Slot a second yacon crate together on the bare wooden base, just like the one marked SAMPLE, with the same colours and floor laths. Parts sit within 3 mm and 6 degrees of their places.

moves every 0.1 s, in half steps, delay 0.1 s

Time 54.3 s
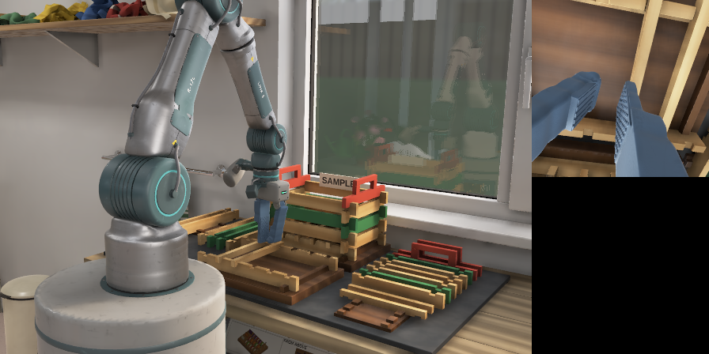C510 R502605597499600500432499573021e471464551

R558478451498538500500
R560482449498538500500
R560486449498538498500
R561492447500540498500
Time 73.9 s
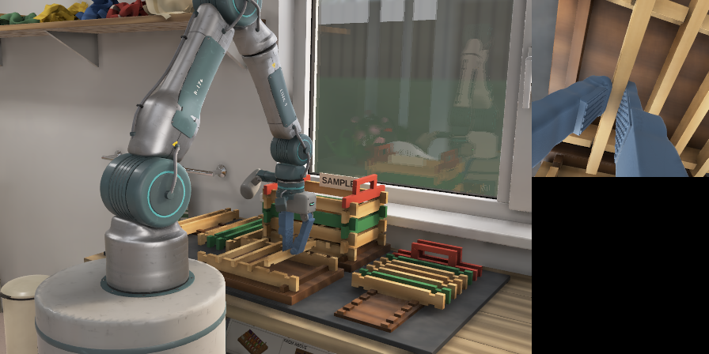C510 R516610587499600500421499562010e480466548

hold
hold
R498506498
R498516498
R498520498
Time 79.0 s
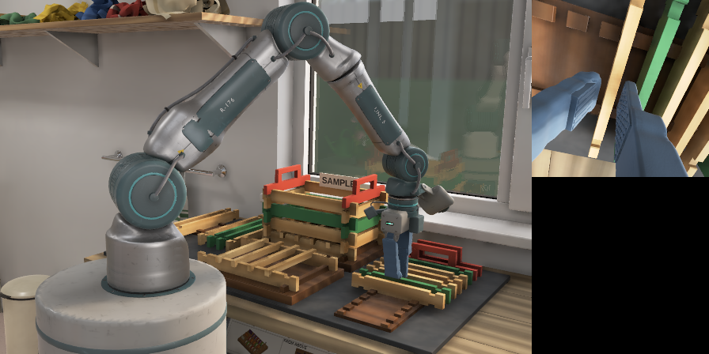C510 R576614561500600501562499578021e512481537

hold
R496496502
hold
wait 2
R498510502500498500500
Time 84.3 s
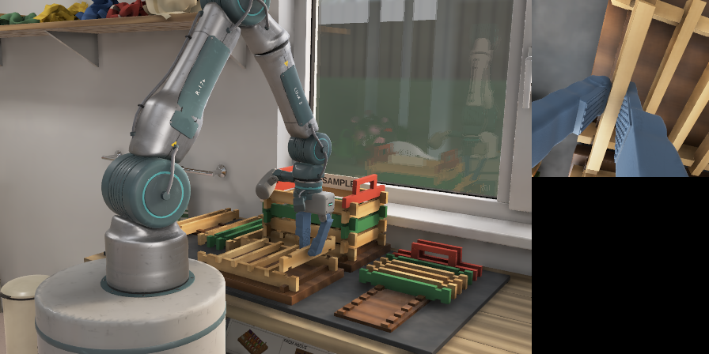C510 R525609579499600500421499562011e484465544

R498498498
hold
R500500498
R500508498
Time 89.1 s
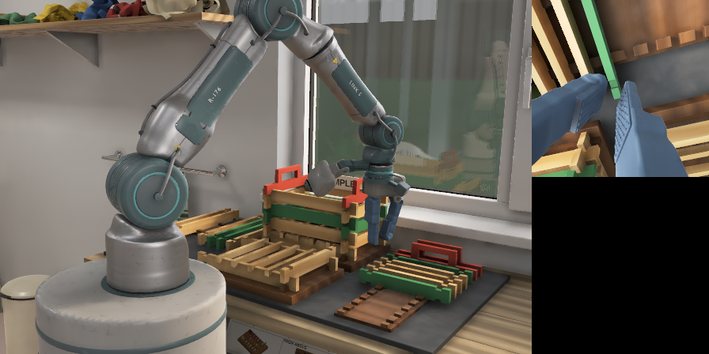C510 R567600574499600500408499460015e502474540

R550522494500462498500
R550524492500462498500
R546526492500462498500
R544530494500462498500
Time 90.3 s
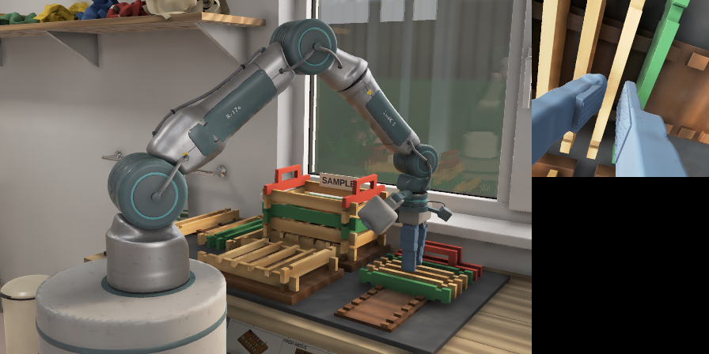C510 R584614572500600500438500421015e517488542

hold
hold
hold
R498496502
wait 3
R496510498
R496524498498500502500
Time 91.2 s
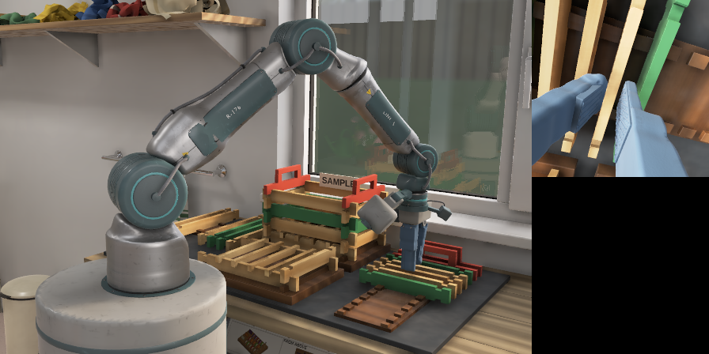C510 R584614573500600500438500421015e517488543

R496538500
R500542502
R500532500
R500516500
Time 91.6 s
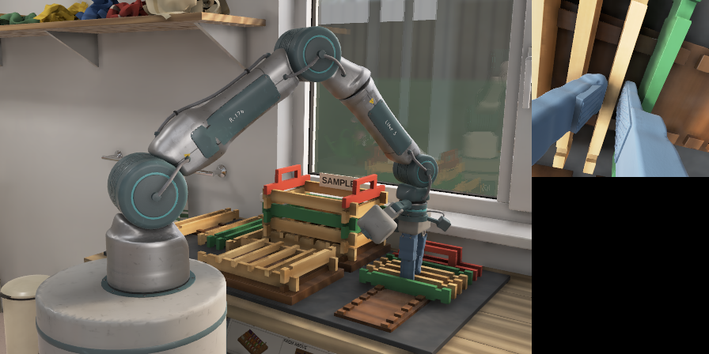C510 R584622573499600499438498421015e520493544

R500504502
hold
hold
R498496500500500500485
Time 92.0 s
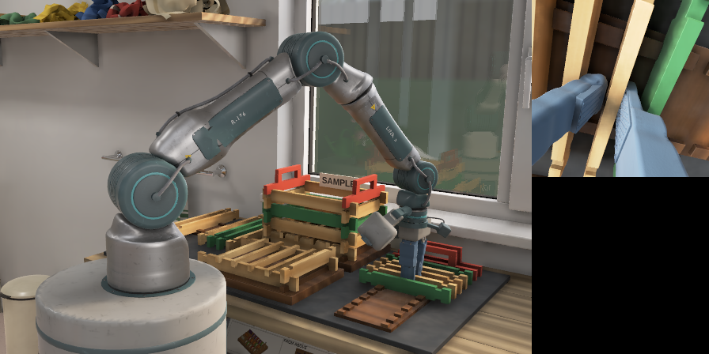C510 R584624573499600499438499421015e521494545

hold
hold
hold
hold
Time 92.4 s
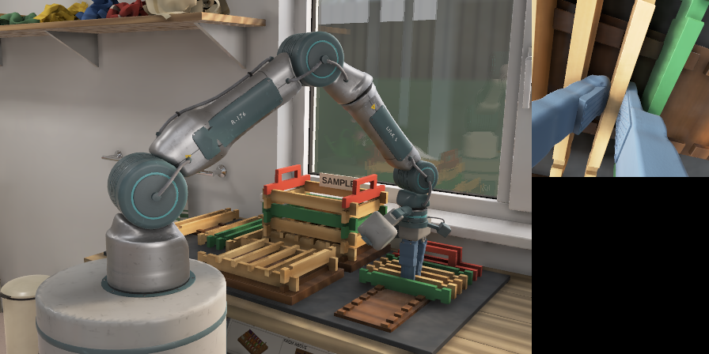C510 R584623573499600499438498421011e521494545

hold
R498462498
R494430500500502498500
R476414505500508498500
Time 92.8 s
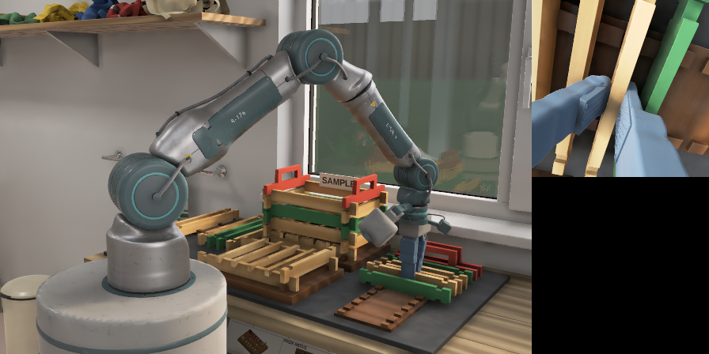C510 R584617573499600499438499422011e518490543

R453426512500516500500
R435438521500524502500
R421446526500530502500
R409454530500534502500
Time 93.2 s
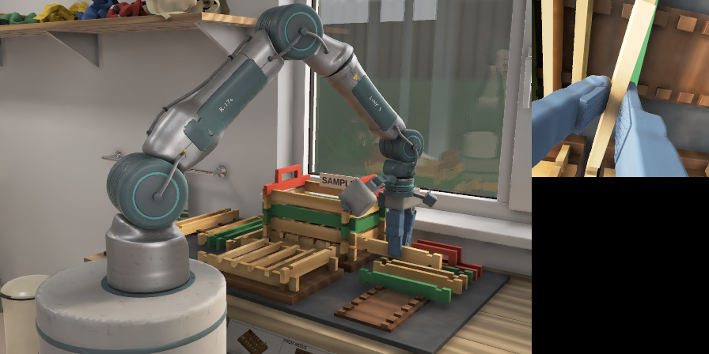C510 R574605576500600499428499430011e510481543

R400460531500534502500
R396470533500536502500
R394476537502536502500
R394484539502536502500
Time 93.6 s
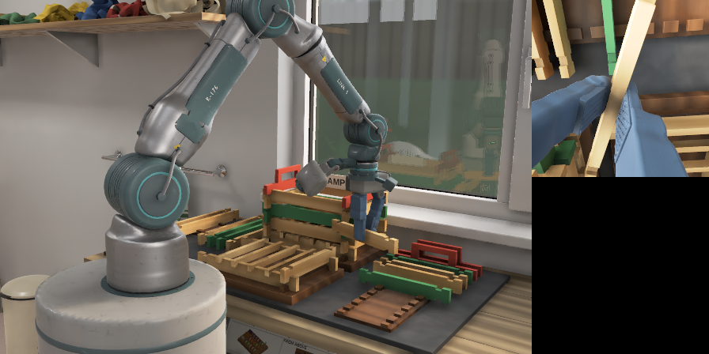C510 R552597583500600499411500454011e493469543

R394488541502536502500
R396492543500538502500
R396494543500538502500
R396498545502538502500
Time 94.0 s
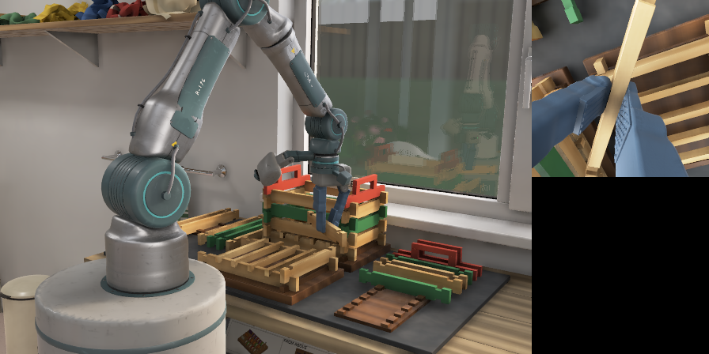C510 R531596592500600499402500480011e481464545

R396502545502538502500
R398506545502538502500
R398508547502538502500
R398510547502538502500
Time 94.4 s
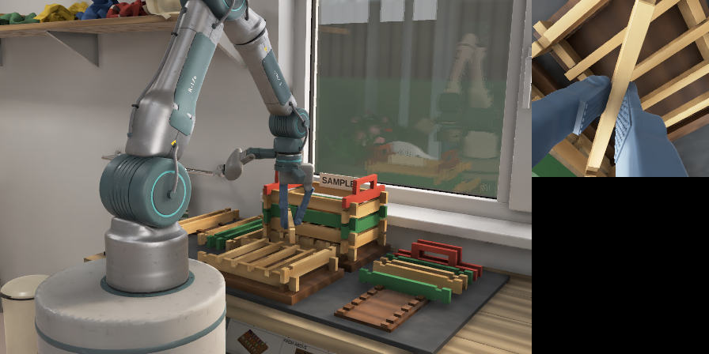C510 R510597602500600499400500507011e472463548

R398512547502538502500
R404514546502538502500
R408516542502540502500
R416518538502540502500
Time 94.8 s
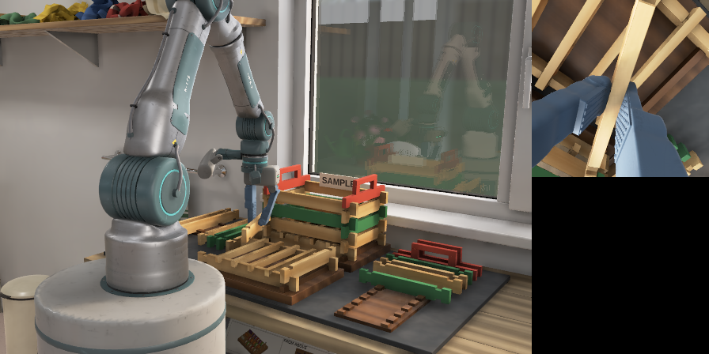C510 R490600611500600499406500535011e464463554

R426520533502538502500
R443522527502538502500
R455524520502536502500
R473526511502522500500
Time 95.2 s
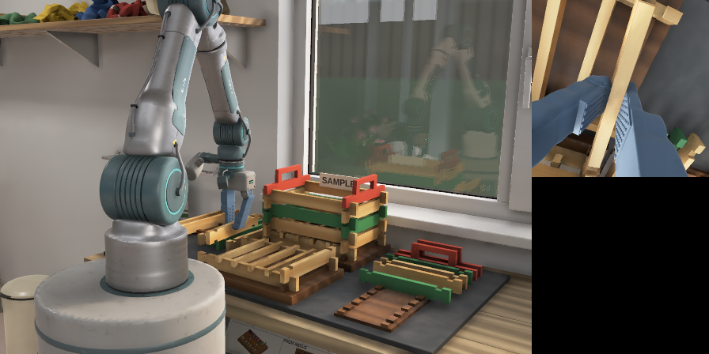C510 R477605617499600500419500559011e460466560

R490524502502508500500
R500514498
hold
hold
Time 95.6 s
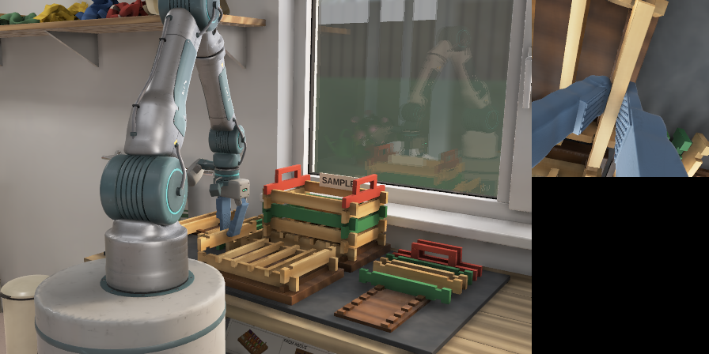C510 R476609617499600501421499562011e460467563

R498496496
R498498496
R498506496
R500514496498500500500
R500518498
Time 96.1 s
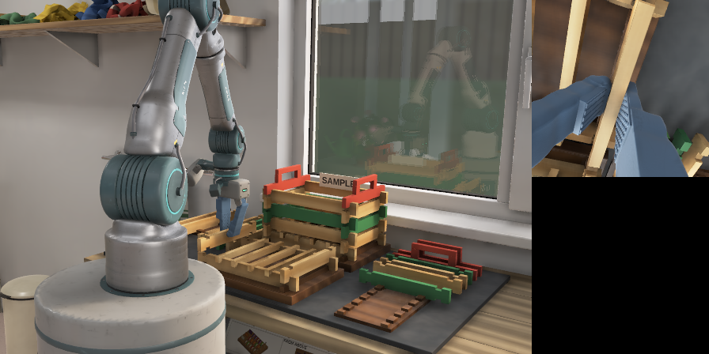C510 R476609617499600500421499562011e460467563

R500518498
R498516496
R498514496
hold
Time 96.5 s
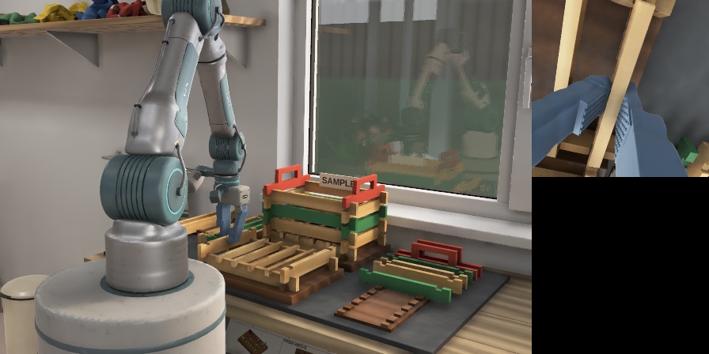C510 R476613617499600499421500562011e461469566

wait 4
R500500498
R500500496
hold
hold
R500500498500500500510
R498498498500500500509
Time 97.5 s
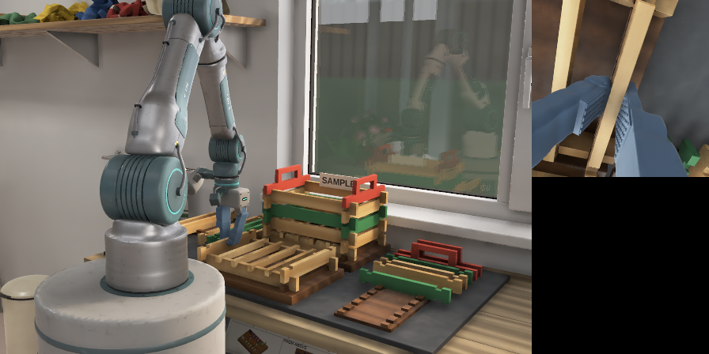C510 R476614617499600500421500562011e462470567

hold
hold
hold
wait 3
R500468498
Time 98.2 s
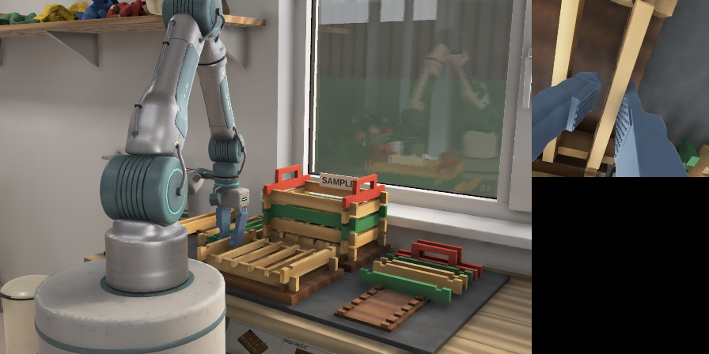C510 R476614617499600500421500562020e461470567

R500444502502500498500
R507442526506500496500
R513462555508500492500
R522484585512500491500
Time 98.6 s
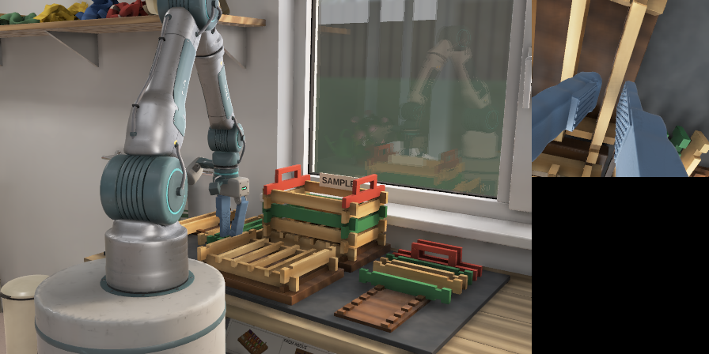C510 R477605621501600502421499562020e460467562

R525498601517500489500
R529508605519500487500
R527514603519502487500
R524520591517502489500
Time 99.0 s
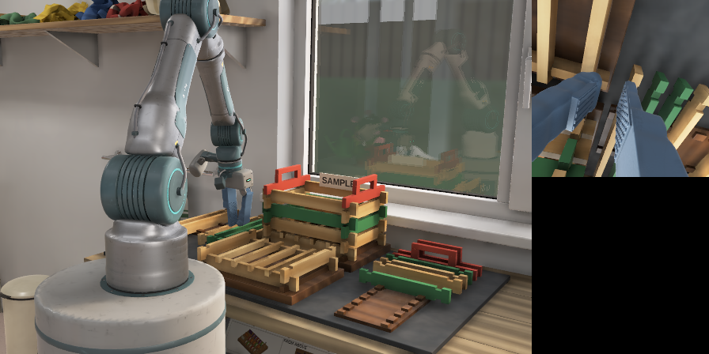C510 R482606642509599512421500562020e460473572

R521524573514500491500
R514526541510500492500
R505524514
R500512498
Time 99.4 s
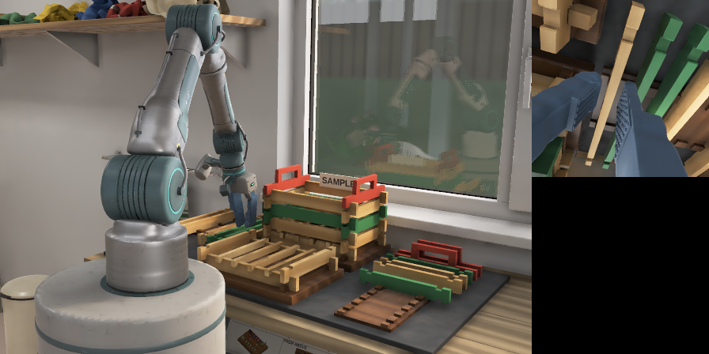C510 R486612655515597520422499562020e461479579

R498502496
hold
hold
R500510500500498500500
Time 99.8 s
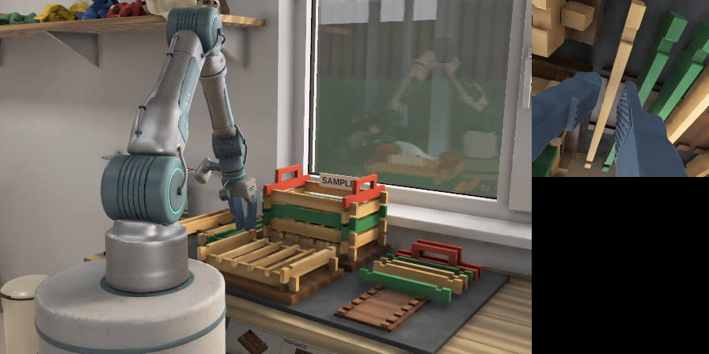C510 R486613654515597520422499562020e461479579

R500522500
R500540500
R500546498
R502536496
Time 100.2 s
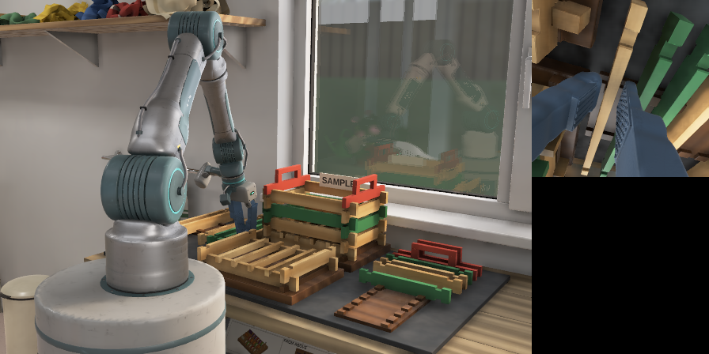C510 R486619655515597520421499562020e462484583

R502518496
R502504494
hold
hold
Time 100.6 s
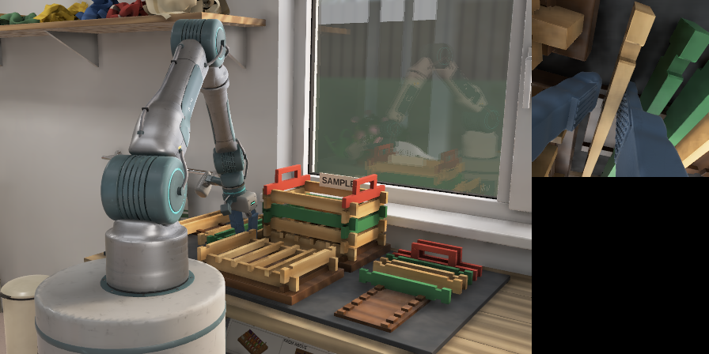C510 R486623654515597520421499562020e463485584

R498496498500500500480
hold
hold
R500498498
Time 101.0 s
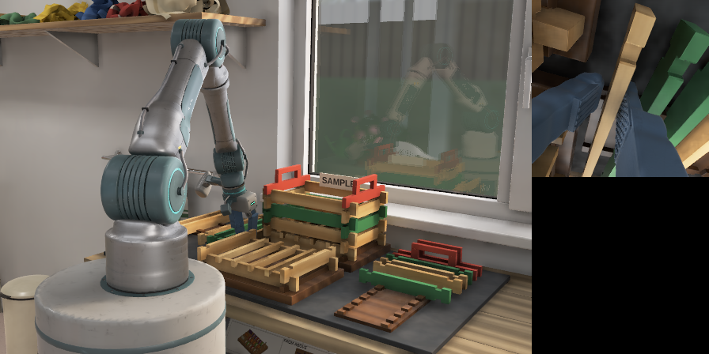C510 R486623654515597520421499562011e463485584

hold
hold
R500462498
R500434498
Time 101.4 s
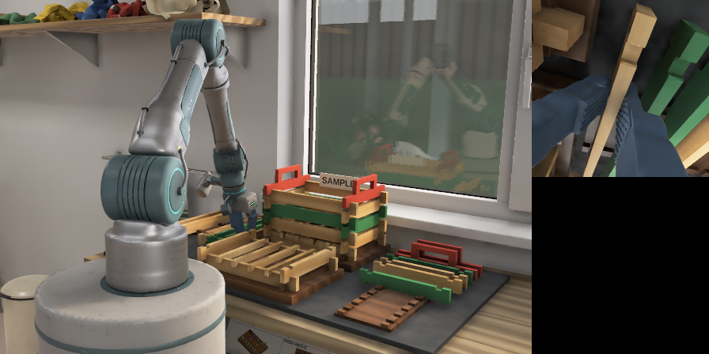C510 R486623654515597520421499562011e463485584

R498440496
R498476496
hold
hold
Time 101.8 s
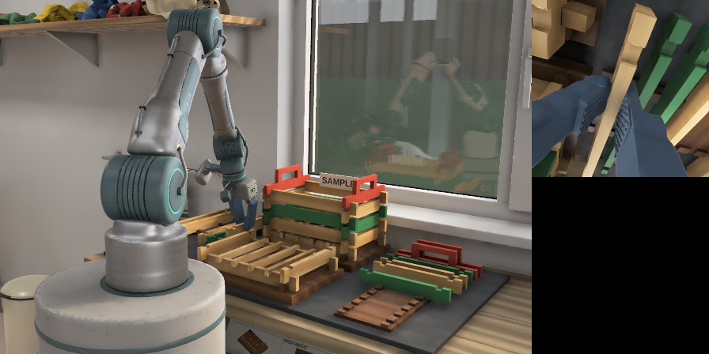C510 R486614655515597520421499562011e461480580

R470486491502506500500
R441474483502514500500
R413470480500522498500
R401476477498528500500
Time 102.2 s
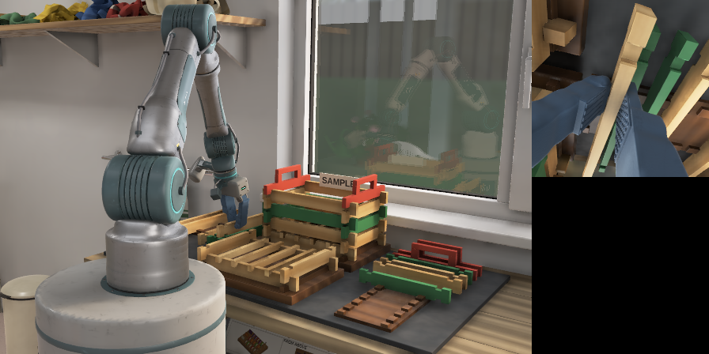C510 R476611652517597519427499569011e455477577

R395482475500532500500
R395482471500534500500
R398482465500536500500
R404480461500538502500
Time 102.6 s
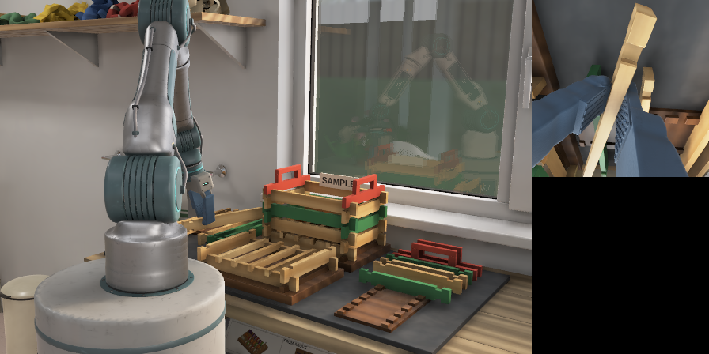C510 R454607647522597514446500584011e443474574

R420480452500538502500
R439478443500538502500
R465480432500540500500
R487480427500540500500
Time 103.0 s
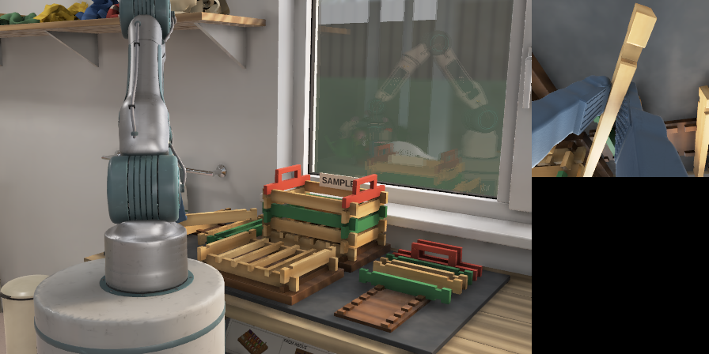C510 R441604636524597508472499596011e436470568

R512480422498538502500
R532480421498538502500
R548482420498540500500
R558484419498540498500
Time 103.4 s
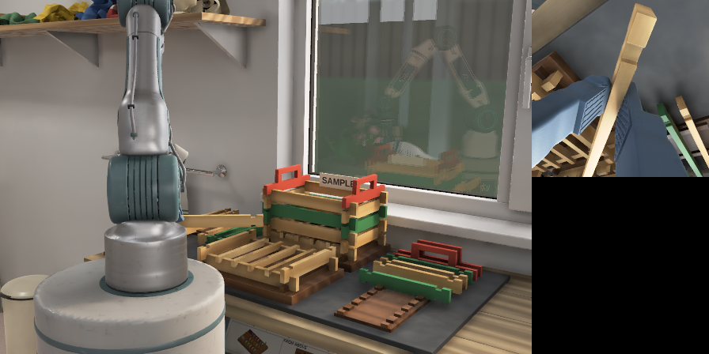C510 R447600620525597501500499600011e439464559

R566486421498538498500
R570488423498538498500
R571492429498538498500
R569494433500540498500
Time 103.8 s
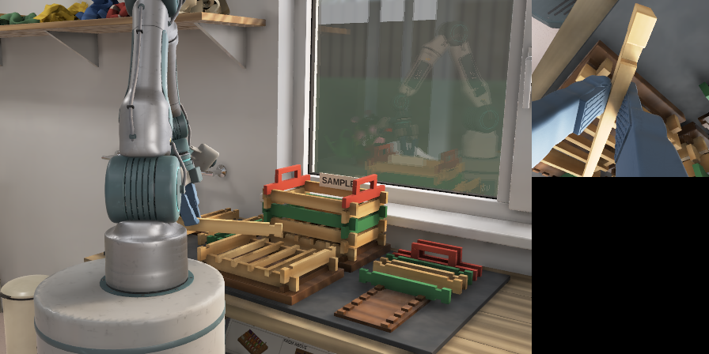C510 R461598605524597493527500596011e445460551

R565498441500540498500
R558502449498538498500
R548508458498538498500
R536512468498536498500
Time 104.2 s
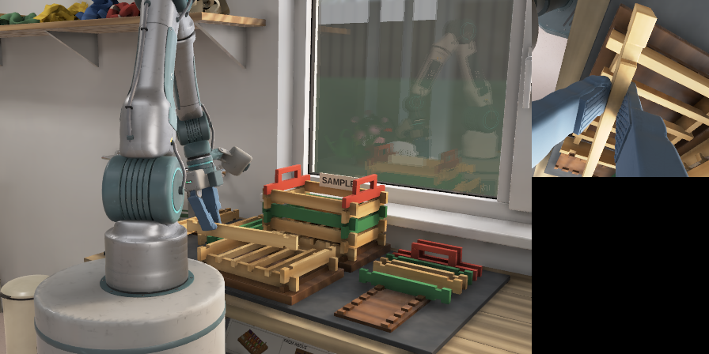C510 R472599596521597488550500587011e449459548

R521518481500522498500
R506520492500508500500
R500514496
hold
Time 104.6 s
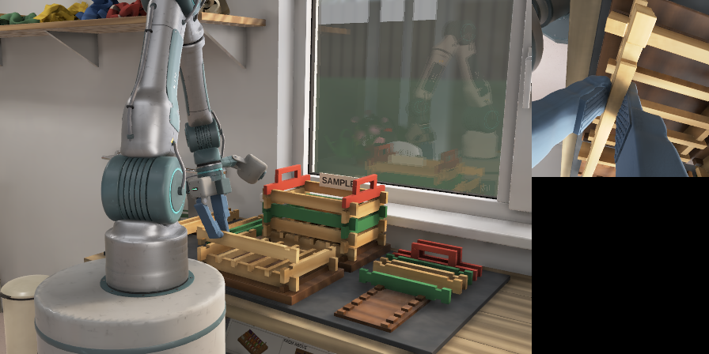C510 R475603593520597484562500579011e453460552

hold
hold
R500506500500500498500
R500516500
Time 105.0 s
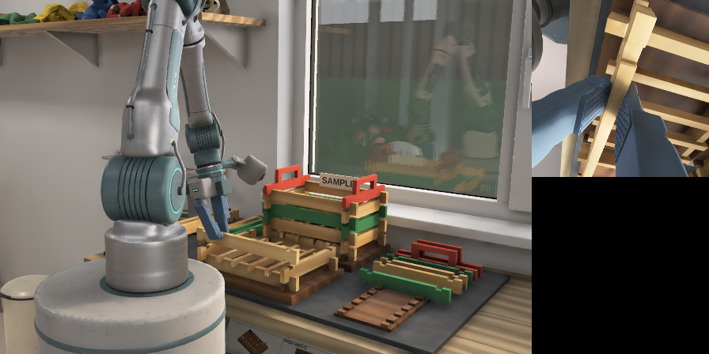C510 R476604592520597485562500579011e453461552

R500520498
R500518498
R500516496
R500514498
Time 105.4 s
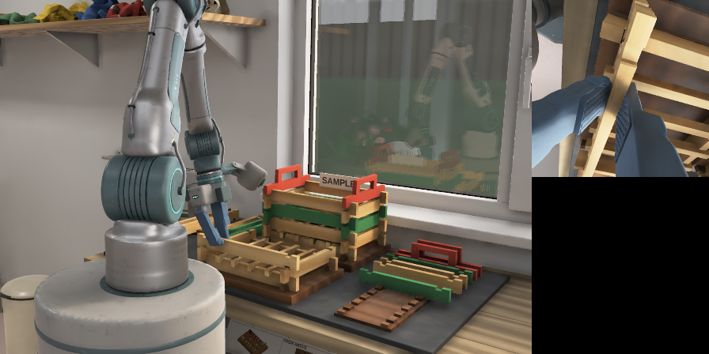C510 R476608593520597484562500579011e454463556

hold
R498500498
hold
hold
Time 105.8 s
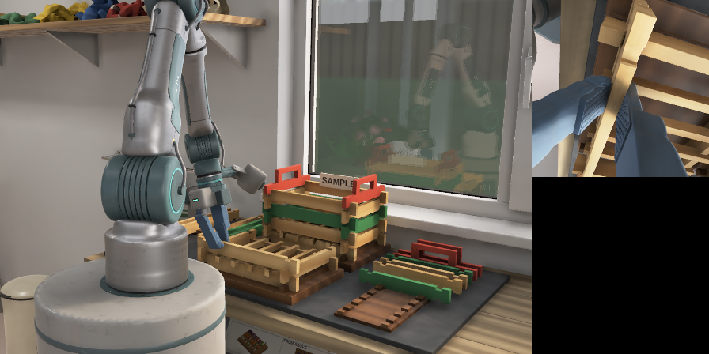C510 R476609593521597485562499579011e454463557

R500498498500500500510
R502498500500500500509
hold
hold
hold
